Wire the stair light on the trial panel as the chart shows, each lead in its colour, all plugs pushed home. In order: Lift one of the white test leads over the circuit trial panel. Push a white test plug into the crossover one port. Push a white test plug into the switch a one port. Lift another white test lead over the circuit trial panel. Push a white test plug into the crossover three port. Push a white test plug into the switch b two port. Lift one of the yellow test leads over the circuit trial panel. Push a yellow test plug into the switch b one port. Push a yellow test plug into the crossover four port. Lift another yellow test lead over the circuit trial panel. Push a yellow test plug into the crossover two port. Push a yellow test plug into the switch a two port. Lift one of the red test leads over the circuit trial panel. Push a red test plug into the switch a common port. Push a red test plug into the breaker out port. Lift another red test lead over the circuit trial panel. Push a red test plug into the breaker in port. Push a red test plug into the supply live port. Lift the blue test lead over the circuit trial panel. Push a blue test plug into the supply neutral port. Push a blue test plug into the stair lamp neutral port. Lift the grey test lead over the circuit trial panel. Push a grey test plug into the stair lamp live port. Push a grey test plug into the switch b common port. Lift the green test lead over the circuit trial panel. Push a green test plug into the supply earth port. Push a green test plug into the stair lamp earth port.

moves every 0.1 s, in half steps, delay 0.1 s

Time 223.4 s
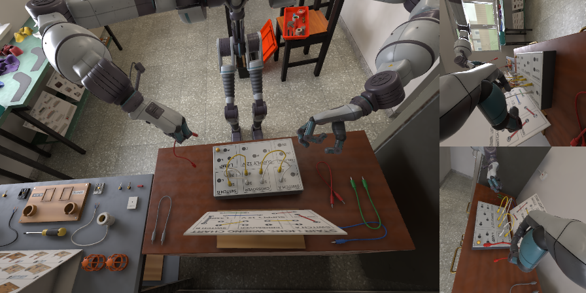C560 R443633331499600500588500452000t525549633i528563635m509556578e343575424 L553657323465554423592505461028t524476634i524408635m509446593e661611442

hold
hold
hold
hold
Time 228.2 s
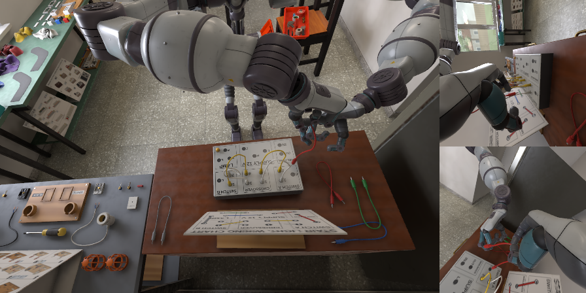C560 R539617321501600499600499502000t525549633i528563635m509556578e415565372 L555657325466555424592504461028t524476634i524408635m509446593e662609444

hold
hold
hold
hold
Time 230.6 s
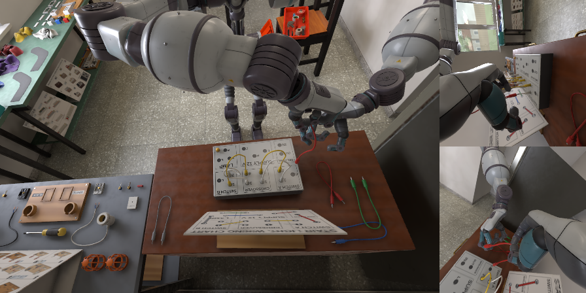C560 R539617321501600499600499502000t525549633i528563635m509556578e415565372 L556657325466554423592504462028t524476634i524408635m509446593e661590440

Le492464488
Le492462488
Re500500498 Le490464488
Re500496498 Le488462488
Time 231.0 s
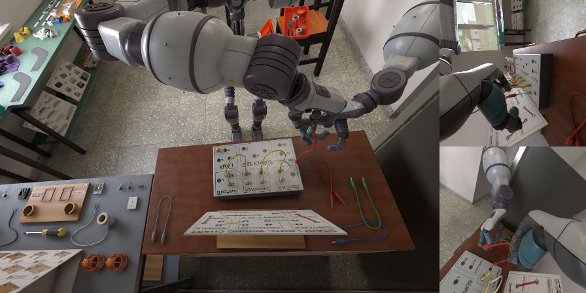C560 R539617321501600499600499502000t525549633i528563635m509556578e415566372 L555657325466554424592504462028t524476634i524408635m509446593e659583438

Le488466488
Le486466486
Le486462488
Le482460484
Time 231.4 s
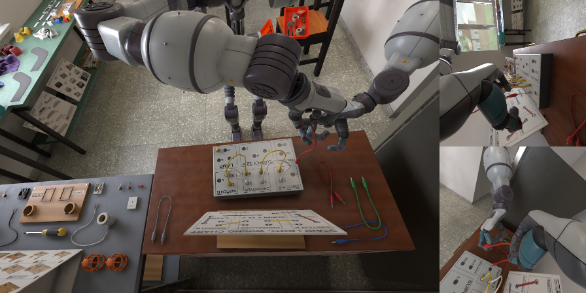C560 R539617321501600499600499502000t525549633i528563635m509556578e415565372 L555657325466554424592504462028t524476634i524408635m509446593e657576436

Le484466486
hold
hold
hold
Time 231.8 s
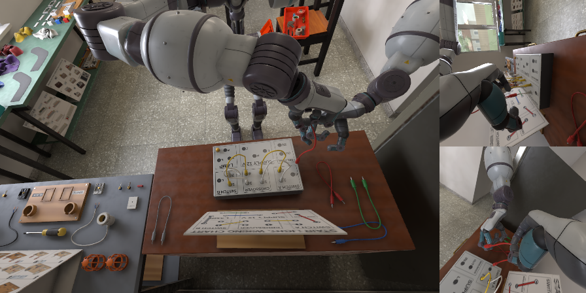C560 R539617321501600499600499502000t525549633i528563635m509556578e415565372 L555657325466554424592504461028t524476634i524408635m509446593e654569433

L502500500
hold
hold
L484502494500510500500t500498500i500503500
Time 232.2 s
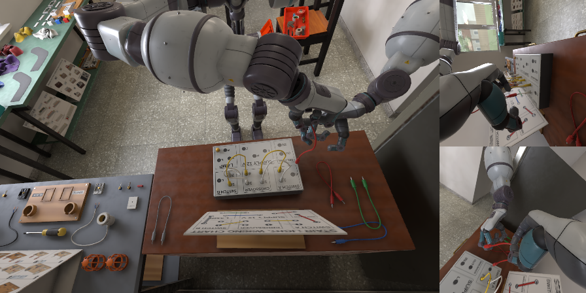C560 R539617321501600499600499502000t525549633i528563635m509556578e415565372 L556657325466555424592504462028t524476634i524408635m509446593e654569433

L470504485500520500500t500496500i501505500e479508460
L455508477502528500500e471518443
L447510471502534500500t500495499i501505500e464530431
L439508467502536502500i500505500e460540425
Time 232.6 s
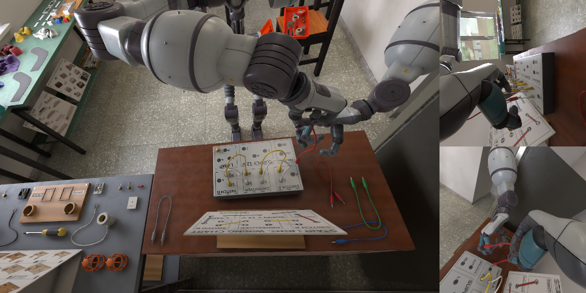C560 R539617321501600499600499502000t525549633i528563635m509556578e415565372 L548658322455555430585505448022t524472634i525413635m509446593e651571426

Re500498500 L439510465500534502500t500497500i500505500e456546427
L449504465500522502500t500498500i500505500e465540445
L463504471t500498500i501505500e477530465
L482504484t500497500i501505500e490522484
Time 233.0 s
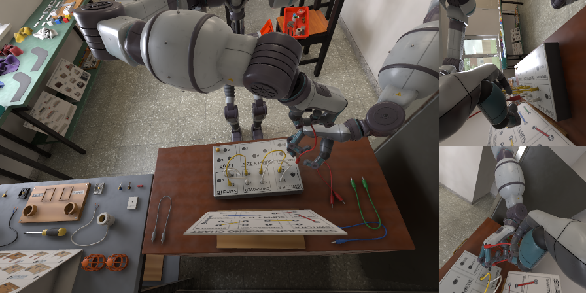C560 R539617321501600499600499502000t525549633i528563635m509556578e415565372 L536659316441555441573506432015t524468633i526419635m509446593e642579412

Lt500496500i501505500
Lt500496500i500505500
Lt500496500i500505500
Lt500497500i501505500
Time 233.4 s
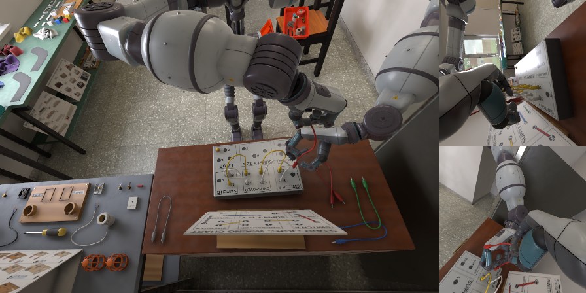C560 R539617321501600499600499502000t525549633i528563635m509556578e415565372 L535659314441555441573506432007t524464633i527426635m509446593e641581410

Lt500497500i501505500
Lt500496500i501505500
L500500500t500495500i500505500
Lt500495500i500504500
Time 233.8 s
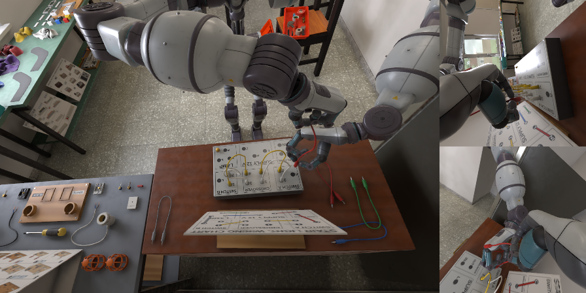C560 R539617321501600499600499502000t525549633i528563635m509556578e415565372 L535659314441555441573506432000t524460633i528432635m509446593e641581410

Lt500498499i500502499
Lt501492496i502508495m500500497
Lt502486493i503513491m500501496
Lt502484492i503515490m500501496
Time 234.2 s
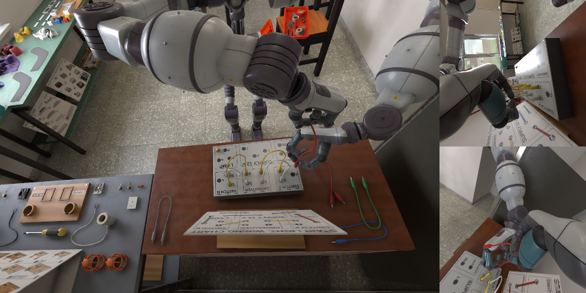C560 R539617321501600499600499502000t525549633i528563635m509556578e415565372 L535659314441555441573506432000t525458633i528432636m509446591e641581410

Lm500500496
Lt500488495i502512493m500500496
Lt500492496i501509495m500500496
Lm500500496
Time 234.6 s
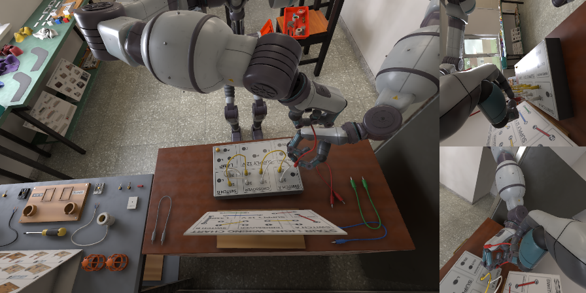C560 R539617321501600499600499502000t525549633i528563635m509556578e415565372 L535659314441555441573506432000t524458634i527432636m509446586e641581410

Lt501493497i502508496
Lt500497499i501503498m500500501
Lt500501500i500499500
Lm500500502
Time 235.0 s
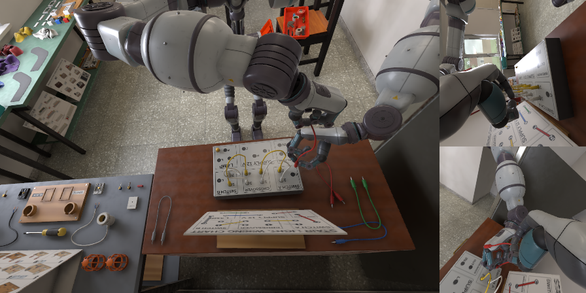C560 R539617321501600499600499502000t525549633i528563635m509556578e415565372 L535659314441555441573506432000t524458634i528432636m509446584e641581410

Li499499500m500500501
Lt500502500i499499500
Lt500503500i500497500
Lt500506500i499493500m500500502
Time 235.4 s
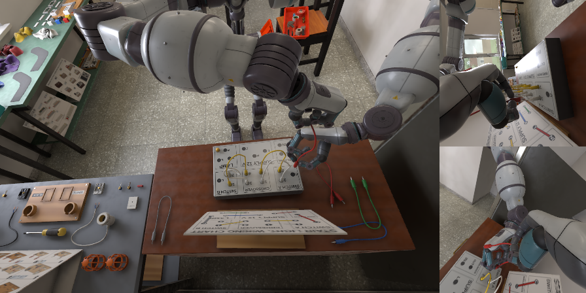C560 R539617321501600499600499502000t525549633i528563635m509556578e415565372 L535659314441555441573506432001t524460634i527431636m509446585e641581410

Lt500508500i499489499m500500505
Lt500509500i499488499m500500506
Lt500509499i499488499
Lt500510502i499489500m500499503
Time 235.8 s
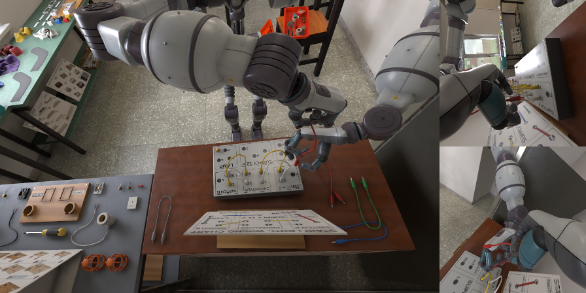C560 R539617321501600499600499502000t525549633i528563635m509556578e415565372 L535659314441555441573506432016t524469633i526418635m509446591e641581410

Li499492500
Lt500503501i499496500
Lt500500499
Lt500499498
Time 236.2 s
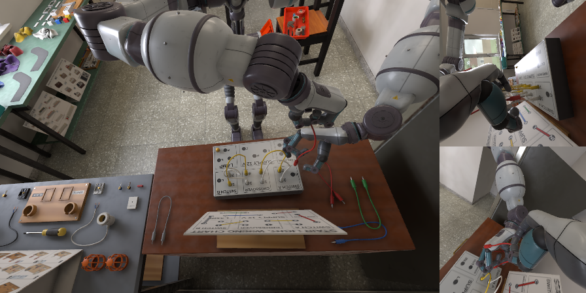C560 R539617321501600499600499502000t525549633i528563635m509556578e415565372 L535659314441555441573506432029t524477635i525409635m509445593e641581410

L500498500
hold
hold
L508500508
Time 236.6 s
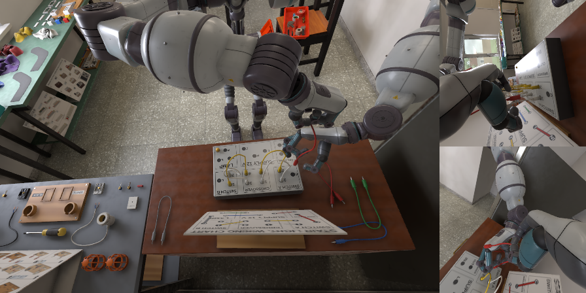C560 R539617321501600499600499502000t525549633i528563635m509556578e415565372 L535659314441555441573506432028t524476633i525409635m509445593e641581410

L518502516
L531500527500494500500
L541498531500486500500
L545494531498478498500e551514567
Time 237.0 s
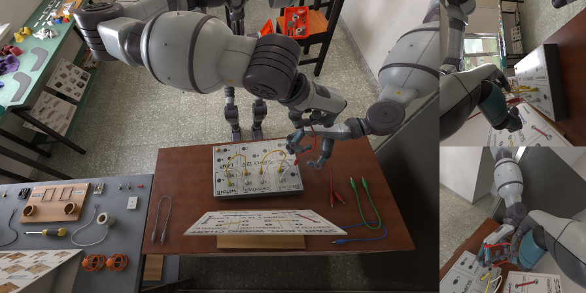C560 R539617321501600499600499502000t525549633i528563635m509556578e415565372 L539659318443555439575506435028t524476633i525409635m509445593e644581414

L547492527498474498500
L547492525500470500500
L545492523500468500500
L538494519500474500500e535506563
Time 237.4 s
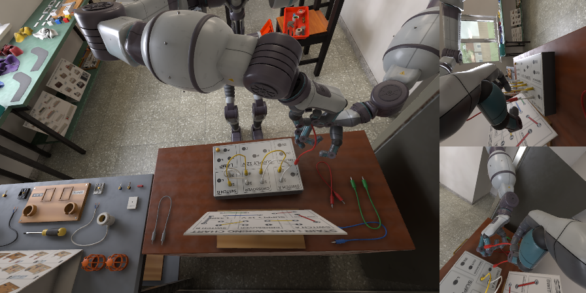C560 R539617321501600499600499502000t525549633i528563635m509556578e415565372 L550658323456555429587505451028t524476633i525409635m509445593e654583428

L528494515498482500500e525510547
L516498508500490500500e513508526
hold
hold
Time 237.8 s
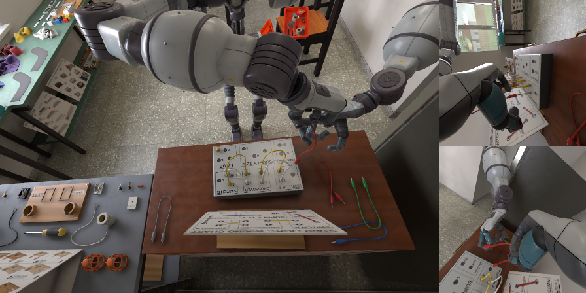C560 R539617321501600499600499502000t525549633i528563635m509556578e415565372 L555657325465555424592505461028t524476633i525409635m509445593e659584438

hold
hold
hold
Le498488496
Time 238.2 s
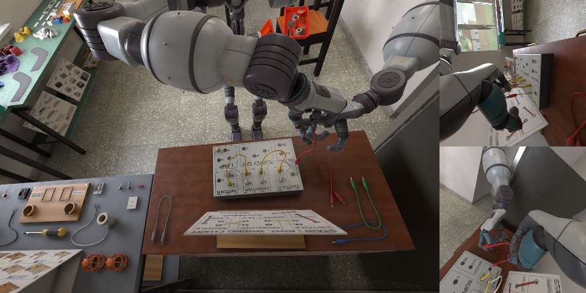C560 R539617321501600499600499502000t525549633i528563635m509556578e415565372 L555657325465555424592505461028t524476633i525409635m509445593e659584438

L502500500e494476492
Re500498498 Le490466490
Le488460490
L500502502500500498500e484462484
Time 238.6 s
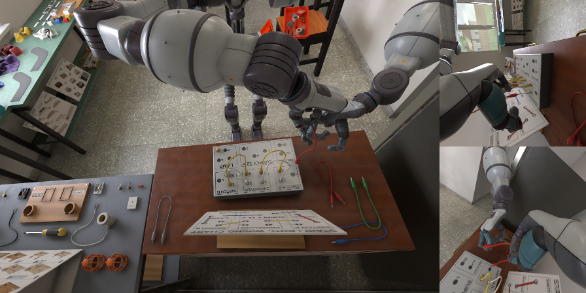C560 R539617321501600499600499502000t525549633i528563635m509556578e415565373 L555656325465554424592505461028t524476633i525409635m509445593e658580437

Le486462488
Le482460484
L500502500e484464486
Le490476492
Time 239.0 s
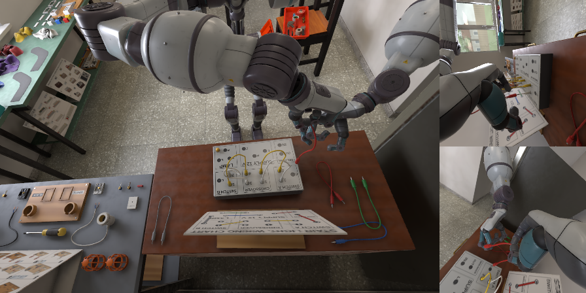C560 R539617321501600499600499502000t525549633i528563635m509556578e415565372 L555657325465555424592504461028t524476633i525409635m509445593e656572434

hold
hold
hold
L486502494500510500500t500499500i500502500
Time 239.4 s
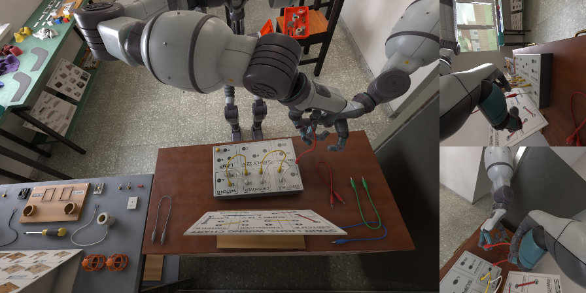C560 R539617321501600499600499502000t525549633i528563635m509556578e415565372 L555657325466555424592504461028t524476633i525409635m509445593e654569433

L470504485500520502500t500496500i501505500e483512464
L455508477502528502500t500496500e475524447
L447510473502534502500t500495500i501505500e469536437
L439508467502536502500i501505500e460538425
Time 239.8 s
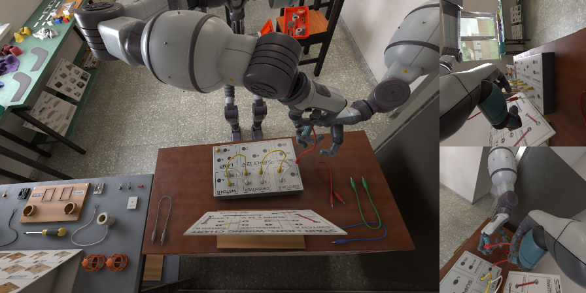C560 R539617321501600499600499502000t525549633i528563635m509556578e415566372 L548658322454555430585505448022t524472633i525413635m509445593e651572427

Re500498498 L439508465502532502500t500497500i500505500e456544425
L449506465502520500500t500498500i500505500e463540443
L465506471500508500500t500497500i500505500e477536463
L482500482t500497500i501505500e490522484
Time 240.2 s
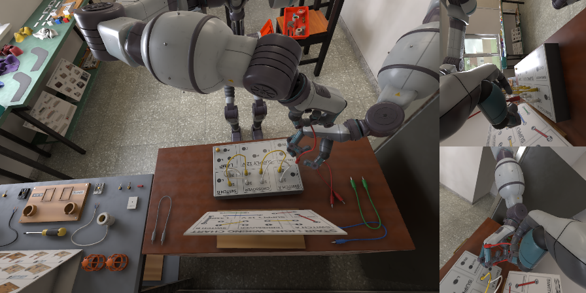C560 R539617321501600499600499502000t525549633i528563635m509556578e415565372 L536659316441556441573506432015t524468633i526420635m509445593e643580412

Lt500496500i501505500
L500496498t500496500i501505500
Lt499496500i500505500
L500500500500500500500t499496500i500505500
